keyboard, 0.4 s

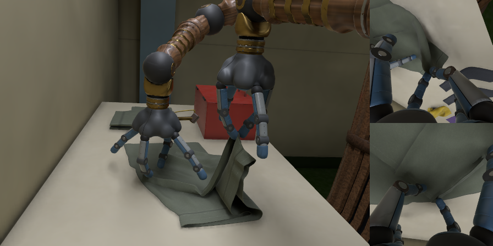R -60 383 734, 0 100 0, -44 0 -90, 40, tips 0 -30 179, 146 0 157, 0 30 179, -146 0 157. L 144 223 633, 1 100 0, 98 -1 22, 0, tips 0 7 178, 115 0 177, 0 -11 181, -116 0 177. Base. Camera 418, 2 32 95, 100 -7 0

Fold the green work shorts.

R> f10 L> a13 f13 s3
